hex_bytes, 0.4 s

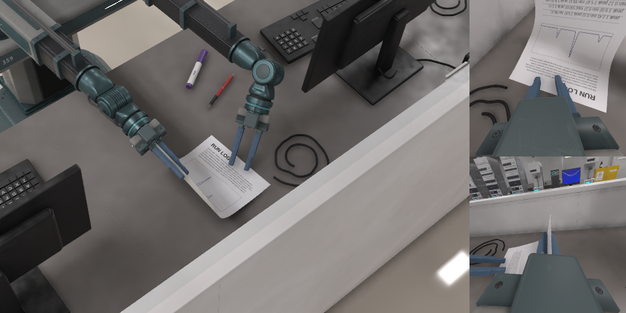R -61 1505 906, 69 18 -70, -72 22 -66, 2. L 79 1614 1002, -27 64 -72, -94 0 35, 30. Camera 1630, 3 84 53, 100 -4 0

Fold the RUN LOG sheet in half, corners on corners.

7D66B5810838815489FFF7FC8037FF800800800A02
